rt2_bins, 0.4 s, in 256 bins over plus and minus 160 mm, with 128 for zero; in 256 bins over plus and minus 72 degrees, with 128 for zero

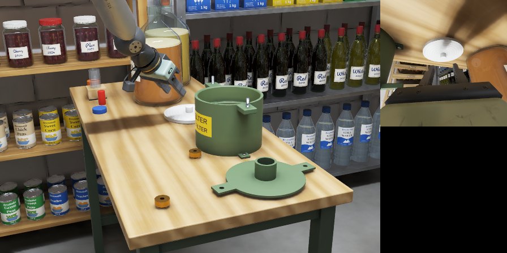R 635 356 94, 59 35 -73, -51 86 0, 46. Camera 271 -858 462, 30 89 -35, 94 -33 -2

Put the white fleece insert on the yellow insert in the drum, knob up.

0 148 139 107 128 129 128 147
